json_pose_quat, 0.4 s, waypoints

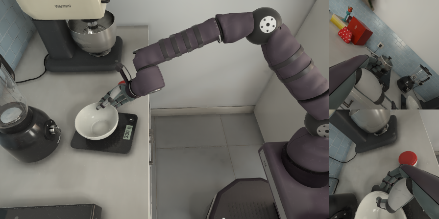R 789 -357 73, 83 31 -47, 1 -84 -54, 25, tips 15 22 139, 20 62 140, 4 63 140, -12 62 136, -27 65 121. L 541 149 240, 55 -81 -20, -83 -56 3, 114, tips 15 24 137, 21 -109 141, 4 -109 141, -13 -110 136, -28 -111 118. Camera 578 139 712, -3 -59 -81, -100 5 1
{"right": {"position": [0.789, -0.357, 0.073], "rotation": [0.252, -0.847, 0.129, -0.450], "gripper": 0.025, "thumb": [0.015, 0.022, 0.139], "index": [0.020, 0.062, 0.140], "middle": [0.004, 0.063, 0.140], "ring": [-0.012, 0.062, 0.136], "little": [-0.027, 0.065, 0.121]}, "left": {"position": [0.541, 0.149, 0.240], "rotation": [0.304, 0.689, -0.354, 0.554], "gripper": 0.114, "thumb": [0.015, 0.024, 0.137], "index": [0.021, -0.109, 0.141], "middle": [0.004, -0.109, 0.141], "ring": [-0.013, -0.110, 0.136], "little": [-0.028, -0.111, 0.118]}}

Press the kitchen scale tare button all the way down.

{"right": {"position": [0.764, -0.365, 0.108], "rotation": [0.200, -0.864, 0.094, -0.451], "gripper": 0.030, "thumb": [0.015, 0.020, 0.139], "index": [0.021, 0.064, 0.140], "middle": [0.004, 0.065, 0.140], "ring": [-0.012, 0.065, 0.136], "little": [-0.027, 0.068, 0.121]}, "left": {"rotation": [0.304, 0.689, -0.354, 0.555]}}
